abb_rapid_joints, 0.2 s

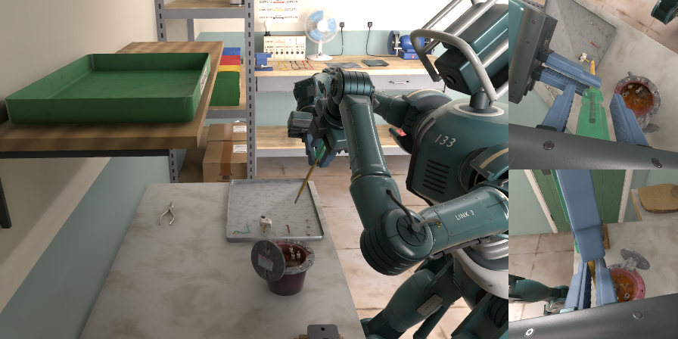R joints 105 51 -88 120 -53 45 -35, 380 -14 309, 3 83 -56, 99 5 14, 8. L joints 88 30 -51 115 -81 91 -78, 375 11 336, 13 -56 -82, -21 79 -58, 44. Torso joints 351. Base. Camera 568 956 703, -4 -92 -39, -100 5 -1
T_ROB_R: MoveAbsJ [105.5,51.2,-88.0,119.8,-53.4,44.7,-35.1], vmax, fine, tool0;
T_ROB_R: g_MoveTo 7.5;
T_ROB_L: MoveAbsJ [87.8,29.8,-50.5,114.8,-80.8,90.7,-78.3], vmax, fine, tool0;
T_ROB_L: g_MoveTo 44.5;
Set_torso [351.1];
Set_base [0.0,0.0,0.0];

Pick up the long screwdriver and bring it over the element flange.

T_ROB_R: MoveAbsJ [105.5,51.1,-87.9,119.8,-53.3,44.6,-35.1], vmax, fine, tool0;
T_ROB_R: g_MoveTo 0.4;
T_ROB_L: MoveAbsJ [87.9,29.9,-50.5,114.8,-80.7,90.8,-78.3], vmax, fine, tool0;
